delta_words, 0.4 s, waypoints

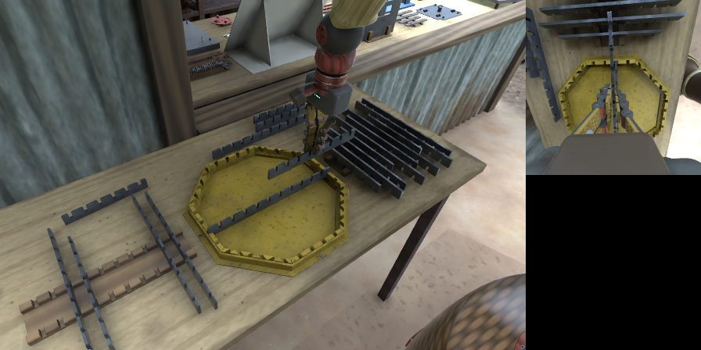R 141 522 647, -2 100 5, 58 6 -81, 5. Base. Camera 662, 2 69 72, 100 -3 0

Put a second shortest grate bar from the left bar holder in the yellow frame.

R left 157 down 11 away 35 tipnear 3 tipright 2 close 5 B500500500
